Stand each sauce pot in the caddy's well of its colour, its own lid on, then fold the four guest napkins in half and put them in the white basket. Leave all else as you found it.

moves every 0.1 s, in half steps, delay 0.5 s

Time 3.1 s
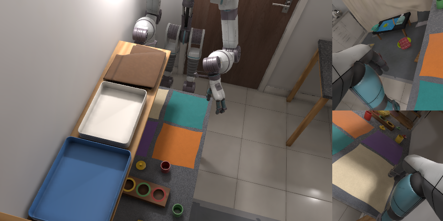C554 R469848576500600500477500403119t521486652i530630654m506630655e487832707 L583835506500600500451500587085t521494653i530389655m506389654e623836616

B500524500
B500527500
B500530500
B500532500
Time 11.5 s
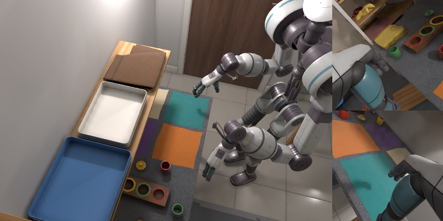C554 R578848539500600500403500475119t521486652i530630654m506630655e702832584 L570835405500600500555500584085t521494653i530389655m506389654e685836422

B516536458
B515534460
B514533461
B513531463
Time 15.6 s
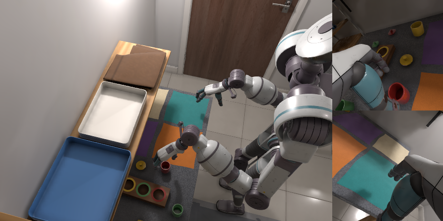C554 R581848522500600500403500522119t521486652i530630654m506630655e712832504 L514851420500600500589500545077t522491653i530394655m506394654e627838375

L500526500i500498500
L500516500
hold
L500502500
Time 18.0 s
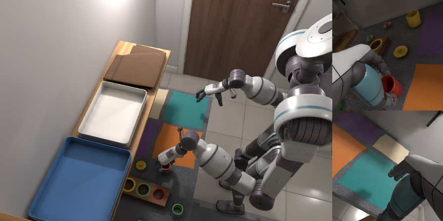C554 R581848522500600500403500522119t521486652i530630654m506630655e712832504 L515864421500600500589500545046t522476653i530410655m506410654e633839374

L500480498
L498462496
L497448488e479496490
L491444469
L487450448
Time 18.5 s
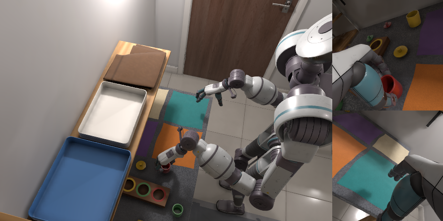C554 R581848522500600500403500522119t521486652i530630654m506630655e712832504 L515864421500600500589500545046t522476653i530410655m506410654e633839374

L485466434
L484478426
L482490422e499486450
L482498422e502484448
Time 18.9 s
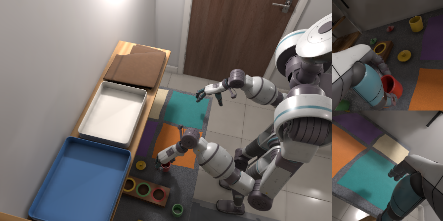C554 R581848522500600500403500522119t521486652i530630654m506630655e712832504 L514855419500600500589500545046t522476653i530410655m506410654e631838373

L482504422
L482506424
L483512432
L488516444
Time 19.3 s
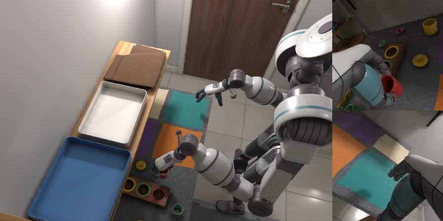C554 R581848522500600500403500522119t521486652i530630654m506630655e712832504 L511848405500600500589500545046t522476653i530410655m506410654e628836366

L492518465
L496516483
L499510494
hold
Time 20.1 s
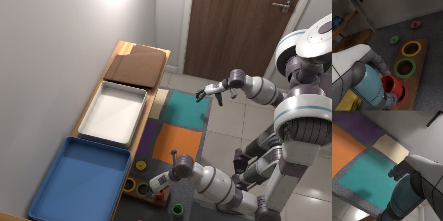C554 R581848522500600500403500522119t521486652i530630654m506630655e712832504 L505853381500600500589500545046t522476653i530410655m506410654e631832352

L502512500
L502518500
L500524500
L500524500
L500522500
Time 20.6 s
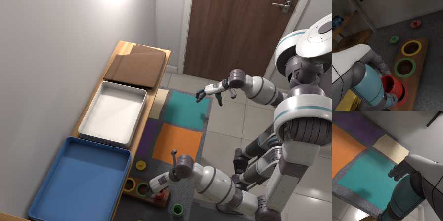C554 R581848522500600500403500522119t521486652i530630654m506630655e712832504 L505854382500600500589500545046t522476653i530410655m506410654e631832352

L500520500
L500514500e502498496
L500510500t500484497
hold
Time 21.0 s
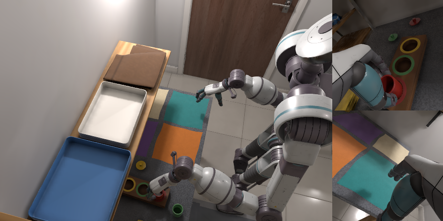C554 R581848522500600500403500522119t521486652i530630654m506630655e712832504 L506858381500600500589500545046t522476653i530410655m506410654e633832353

hold
hold
hold
hold
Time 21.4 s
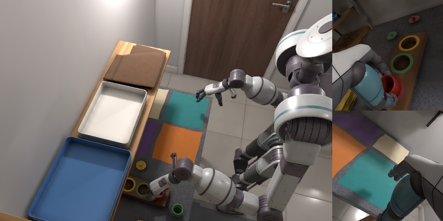C554 R581848522500600500403500522119t521486652i530630654m506630655e712832504 L506861382500600500589500545046t522476653i530410655m506410654e634832353

hold
hold
hold
hold
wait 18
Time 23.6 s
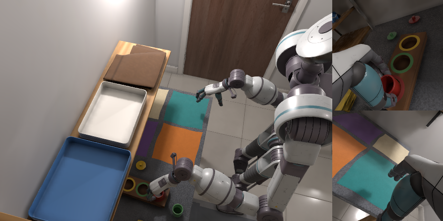C554 R581848522500600500403500522119t521486652i530630654m506630655e712832504 L505861381500600500589500545046t522477653i530410655m506410654e634832352

hold
L502508500m501505499
L502506500t500492499i500505499m500502500
L502504500t500501500i500500501m499500500
L502502500i500499500m500499500
hold
Lt500501500i500499499m500499500
Li500499500m500498500
Lt500505500i500494500m500494500
Lt500508500i500490500m500491500
Lt500510500i500489500m500489500
Lt500508500i500491500m500491500
Lt500504500
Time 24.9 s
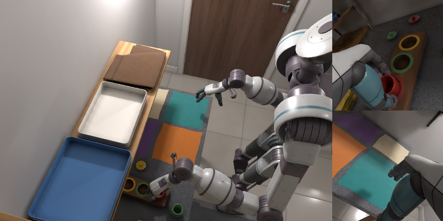C554 R581848522500600500403500522119t521486652i530630654m506630655e712832504 L506861382500600500589500545050t522479653i530408655m505408654e634832352

hold
L500496500
L500490500
L500476500
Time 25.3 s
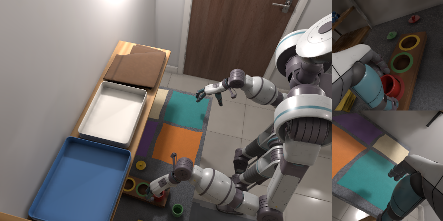C554 R581848522500600500403500522119t521486652i530630654m506630655e712832504 L506861382500600500589500545069t521487653i530398655m505398654e634832352

L500458500
L509448491
L527450477
L544464463
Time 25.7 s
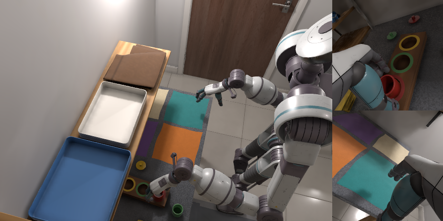C554 R581848522500600500403500522119t521486652i530630654m506630655e712832504 L506860382500600500589500545075t521490653i530394655m505394654e634832352

L555478454e551484459
L560490450e563482457
L560502448e570480463
L557510452e573482472
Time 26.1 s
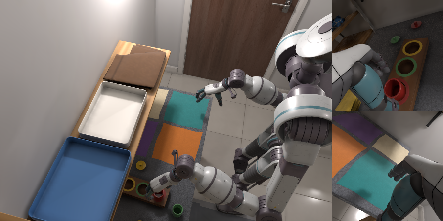C554 R581848522500600500403500522119t521486652i530630654m506630655e712832504 L507851380500600500589500545075t521490653i530394655m505394654e632832351

L551516459e567482477
L540520468
L524512479
L513510487
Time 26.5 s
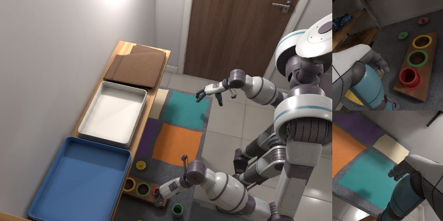C554 R581848522500600500403500522119t521486652i530630654m506630655e712832504 L519847371500600500589500545075t521490653i530394655m505394654e643829343

hold
L502502498
hold
hold
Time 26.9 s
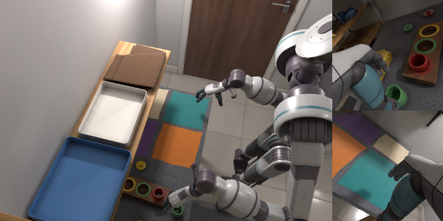C554 R581848522500600500403500522119t521486652i530630654m506630655e712832505 L529850363500600500589500545075t521490653i530394655m505394654e657825338

L500508500t500497500i499502500m500502500
L500516502t500495500m500501500
L502530502t500498500i500501500
L502540500t500498500i500501500m500501500
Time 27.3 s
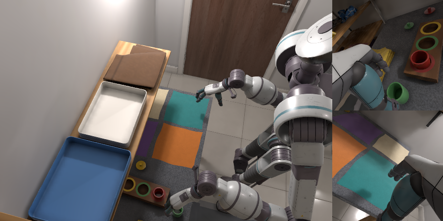C554 R581848522500600500403500522119t521486652i530630654m506630655e712832504 L530851362500600500589500545075t521490653i530394655m505394654e660824338

L502546500t500501500
L502544500
L500532500
L500520500
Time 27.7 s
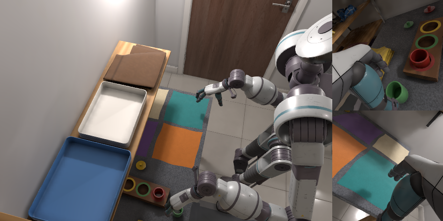C554 R581848522500600500403500522119t521486652i530630654m506630655e712832504 L530853362500600500589500545071t521487653i530396655m505395654e660824338

L500510500
hold
hold
hold
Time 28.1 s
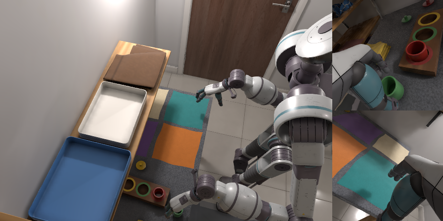C554 R581848522500600500403500522119t521486652i530630654m506630655e712832504 L530862362500600500589500545071t521487653i530396655m505396655e663825341

Lt500497500i500503500m500504500
Lt500493500i500506500m500507500
Lt500490500i500509500m500510500
Lt500489500i500510500m500511500
Lt500490500i500511500m500511500
Lt500503500i500506500m500505500
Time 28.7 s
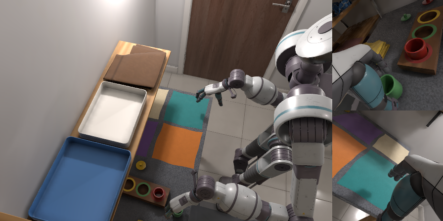C554 R581848522500600500403500522119t521486652i530630654m506630655e712832504 L530864362500600500589500545071t521487653i530396655m505396655e664825341

Lt500499499i500502499m500501499
Lt500491499i500504499m500501499
Lt501483497i500507498m501503498
Lt501483497i500509498
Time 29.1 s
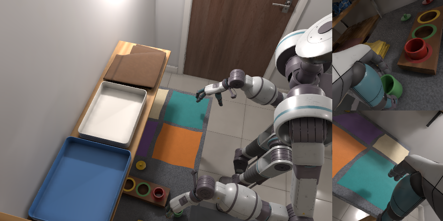C554 R581848522500600500403500522119t521486652i530630654m506630655e712832504 L530864362500600500589500545052t522478653i530405655m505406655e664825342

Lt501483497i500511498m500507499
hold
hold
hold
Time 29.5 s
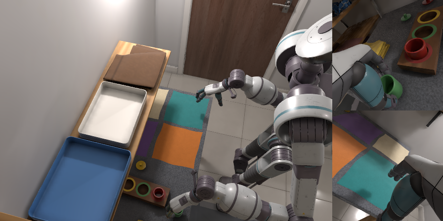C554 R581848522500600500403500522119t521486652i530630654m506630655e712832504 L530864362500600500589500545048t521478653i530409655m505409654e664825342

hold
hold
L500492500
L500482500
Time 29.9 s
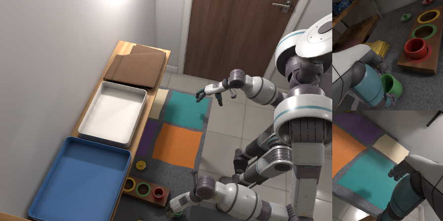C554 R581848522500600500403500522119t521486652i530630654m506630655e712832504 L530864362500600500589500545046t521476653i530409654m505410655e664825342

L498464502e487494487
L494448501
L483436504
L475434511
L460438518
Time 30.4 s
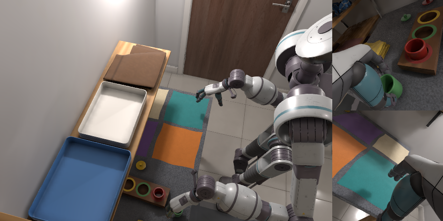C554 R581848522500600500403500522119t521486652i530630654m506630655e712832504 L530863362500600500589500545046t521476653i530409654m505410655e664825341

L449448525
L441464528e415510509
L434478531e414508513
L432490533e419508521
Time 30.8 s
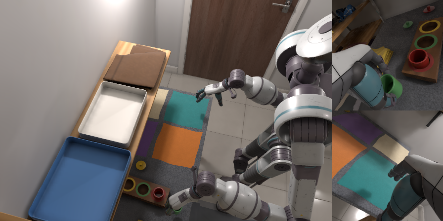C554 R581848522500600500403500522119t521486652i530630654m506630655e712832504 L528852363500600500589500545046t521476653i530410654m505410655e659825339

L432492537e423508528
L434500537e428506530
L434500537e430506531
L433496539e432502533
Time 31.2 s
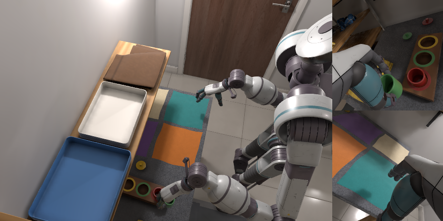C554 R581848522501600500403501522119t521486652i530630654m506630655e712832504 L517842368500600500589500545046t521476653i530410654m505410655e644827340

L437504541t502484497i499511498
L441512544
L451530543
L469542531
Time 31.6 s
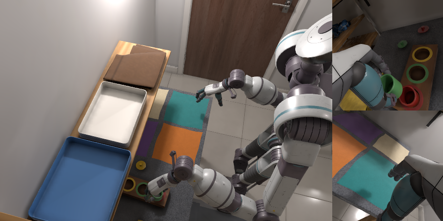C554 R581848522501600500403500522119t521486652i530630654m506630655e712832504 L502842375501600500589500545046t521476653i530410654m505410655e627828345

L484546518
L495540508
L498524502
L500512500
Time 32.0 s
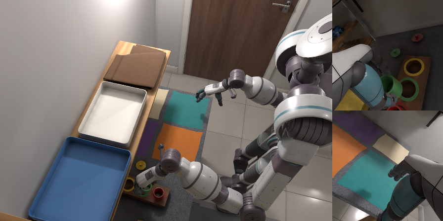C554 R581848522501600500403500522119t521486652i530630654m506630655e712832504 L489844384501600500589499545046t522476653i530409654m505410655e613829353

hold
hold
hold
L502502500
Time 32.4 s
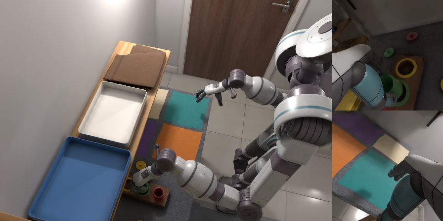C554 R581848522501600500403500522119t521486652i530630654m506630655e712832504 L485852388500600500589500545046t522476653i530409654m505410655e611830358

L502504502
L500510502
L500516502
L502522502
L502524500
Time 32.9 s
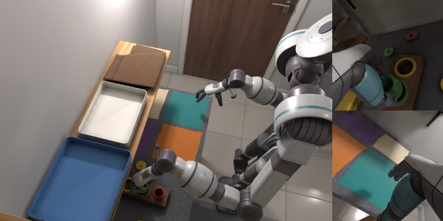C554 R581848522500600500403500522119t521486652i530630654m506630655e712832504 L485853388500600500589500545046t522476653i530409654m505410655e612830358

L500520500
L500516500
L500512500
L500508500
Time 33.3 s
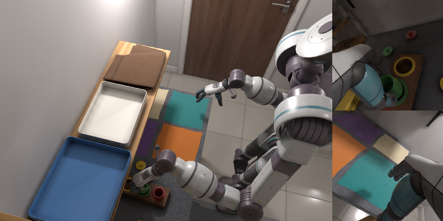C554 R581848522500600500403500522119t521486652i530630654m506630655e712832504 L485855388500600500589500545046t522476653i530409654m505410655e612831359

L500504500
hold
Lm501507497
hold
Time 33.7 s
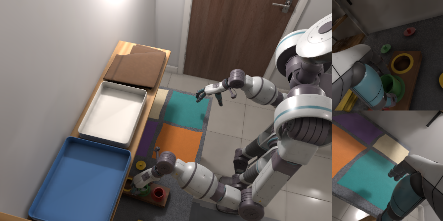C554 R581848522500600500403500522119t521486652i530630654m506630655e712832504 L486860388500600500589500545046t522476653i530409654m505410655e614831359

Lt501488499i500508499m501505499
Lt500496499i500503499m500501500
Lt499500500i500499500m500499501
Lt500500499
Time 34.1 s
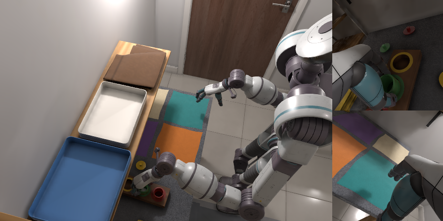C554 R581848522500600500403500522119t521486652i530630654m506630655e712832504 L486861388500600500589500545046t522476653i530409654m505410655e614832359

Lt501500500i500499500m500499500
Lt500501500i500499500m500499500
Lt500502500i500497500m500497500
Lt500506500i500493500m500492500
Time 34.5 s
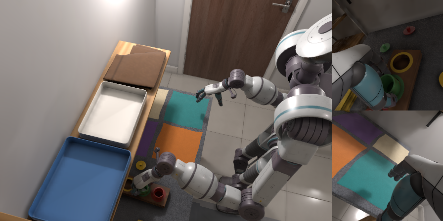C554 R581848522500600500403500522119t521486652i530630654m506630655e712832504 L486861388500600500589500545047t522477653i530410654m506410655e614832359

Lt500509500i500490500m500489499
Lt500510500i500489500m500489499
Lt500506500i500493500
hold
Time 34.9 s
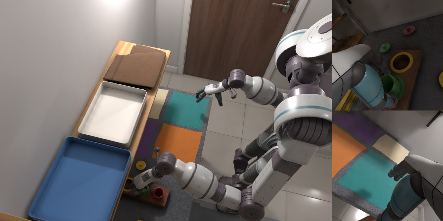C554 R581848522500600500403500522119t521486652i530630654m506630655e712832504 L486861388500600500589500545050t522479653i530408654m505408655e614832359

hold
hold
hold
hold
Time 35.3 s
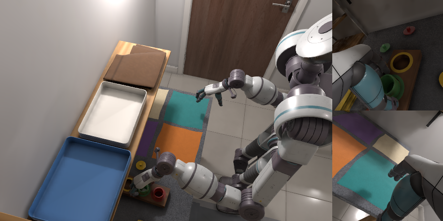C554 R581848522500600500403500522119t521486652i530630654m506630655e712832504 L486861388500600500589500545069t522487653i530398655m505398654e614832359

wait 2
L500492500t500502500i500498500m501498500e495496491
L500482500t500505500i500495500m501495500
L498464500m500495500
L496450502502500500500
L482452516509500507500
L468466533517502512500
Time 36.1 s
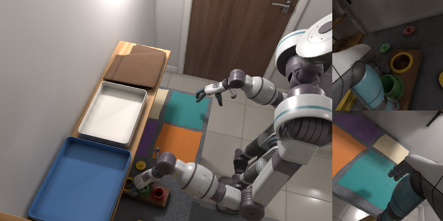C554 R581848522500600500403500522119t521486652i530630654m506630655e712832504 L486861388500600500589500545075t522490653i530394655m505394654e614832359

L459482544523502515500
L452488549524500519500
L450500551522500518500
L450508553522502516500
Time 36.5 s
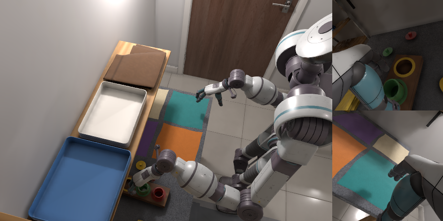C554 R581848522500600500403500522119t521486652i530630654m506630655e712832504 L485853388499600501589500545084t522494653i530390655m506389654e612831358

L450518551521502514500
L450528549517500514500
L450532549513500511500e484504536
L452534551509500509500e478500536
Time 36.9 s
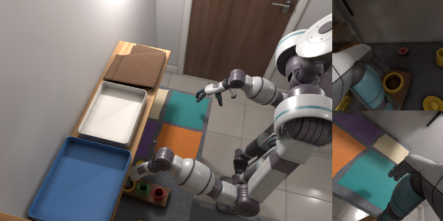C554 R581848522501600500403500522119t521486652i530630654m506630655e712832504 L475849399488598517589503545084t522494653i530390655m506389654e609832364

L452530553506500505500
L452526555
L454524549e458490532
L461520544e460484502
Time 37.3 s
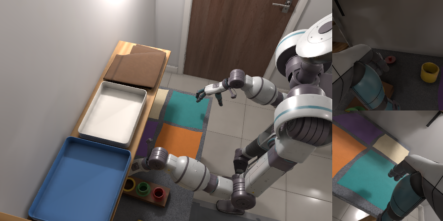C554 R581848522500600500403500522119t521486652i530630654m506630655e712832504 L464853410479593530589506545084t522494653i530390655m506389654e607833373

L473514527e469486493
L484504516e484492500
L495504508
hold
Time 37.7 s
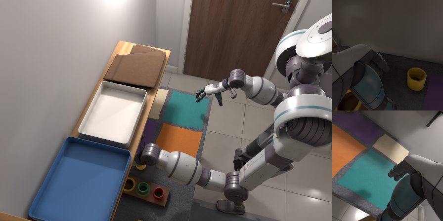C554 R581848522500600500403500522119t521486652i530630654m506630655e712832504 L453859421477591534589506545084t522494653i530390655m506389654e600832381

L500500500
L500502500
hold
hold
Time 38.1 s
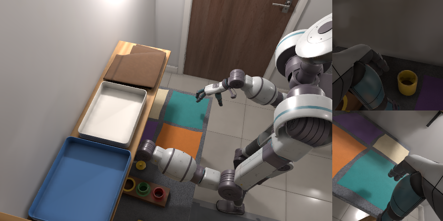C554 R581848522501600500403500522119t521486652i530630654m506630655e712832504 L448862427477591534589506545084t522494653i530390655m506389654e593830382

L497502506
L493504513
L483508526
L478510536e475488511
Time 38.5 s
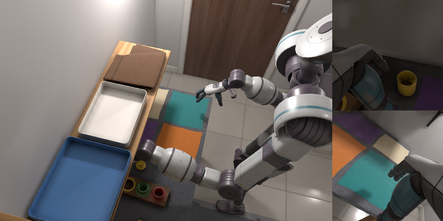C554 R581848522500600500403500522119t521486652i530630654m506630655e712832504 L448862427476591534589506545084t522494653i530390655m506389654e592830382

L477510542e466482500
L476506538500500502500e469484507
L483506530
L492504521
hold
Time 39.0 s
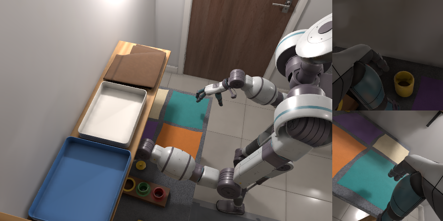C554 R581848522500600500403500522119t521486652i530630654m506630655e712832504 L446863430476591534589506545084t522494653i530390655m506389654e591829385

hold
hold
hold
Lt500496500i500502500m500502500
